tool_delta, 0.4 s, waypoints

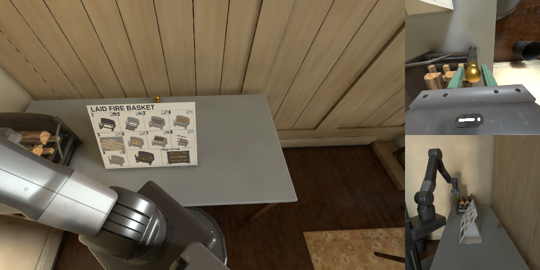R -602 582 279, 1 100 0, 5 0 -100, 41. Base. Camera 809, 0 83 55, 100 0 0

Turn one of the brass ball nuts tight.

R499500501500500448500 B500500500
